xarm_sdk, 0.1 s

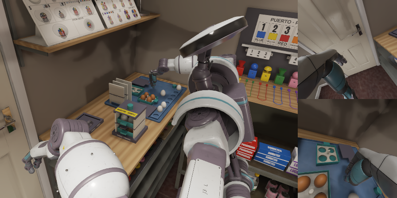R 509 -757 96, 0 -1 -100, 66 -75 1, 0, tips 22 47 153, 24 72 155, 9 54 93. L 547 417 304, 1 0 -100, -100 -1 -1, 119, tips 22 14 152, 30 -130 154, 6 -130 154. Base. Camera 99 837 931, 23 -83 -51, -95 -29 5
right.set_servo_cartesian([508.8, -757.2, 95.7, 179.5, 0.2, 41.2])
right.set_gripper_position(0)
right.move_thumb(21.6, 47.3, 153.3)
right.move_index(24.3, 71.8, 155.1)
right.move_middle(8.8, 54.3, 92.9)
left.set_servo_cartesian([547.5, 417.3, 304.0, -179.4, 0.1, -89.7])
left.set_gripper_position(850)
left.move_thumb(21.5, 13.6, 151.9)
left.move_index(29.9, -129.6, 153.6)
left.move_middle(5.8, -130.2, 154.5)
base.move(0.0, 0.0, 0.0)

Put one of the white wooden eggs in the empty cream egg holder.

right.set_servo_cartesian([508.0, -757.7, 95.7, 179.4, 0.2, 41.2])
right.move_thumb(21.6, 44.3, 153.3)
right.move_index(23.3, 71.8, 155.1)
right.move_middle(8.8, 54.3, 93.1)
left.set_servo_cartesian([547.1, 417.3, 304.3, -179.4, 0.1, -89.7])
base.move(-0.2, 0.1, 0.0)
